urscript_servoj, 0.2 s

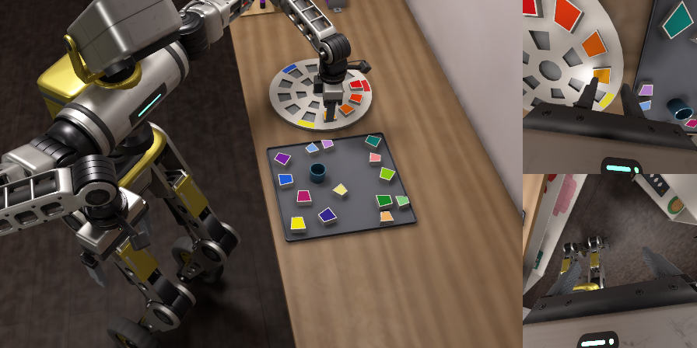R joints -4 113 35 127 -54 97 -132, 279 -291 292, 0 0 -100, 0 -100 0, 110. L joints 96 89 -108 115 -95 80 57, 336 414 60, 0 0 -100, 52 -85 0, 41. Torso joints 373. Base. Camera 779 -609 1172, -34 52 -78, 85 52 -3
servoj([-0.0765, 1.9778, 0.6026, 2.2217, -0.9340, 1.6944, -2.3060]) # right
rq_move(0) # right
servoj([1.6743, 1.5586, -1.8765, 2.0058, -1.6594, 1.3909, 1.0019]) # left
rq_move(159) # left
set_torso([0.373])
set_base([0.000, 0.000, 0.0000])

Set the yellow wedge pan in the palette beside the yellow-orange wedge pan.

servoj([1.7195, 1.4751, -1.9187, 2.0502, -1.6551, 1.3903, 0.8070]) # left
set_base([0.000, 0.000, -0.0004])
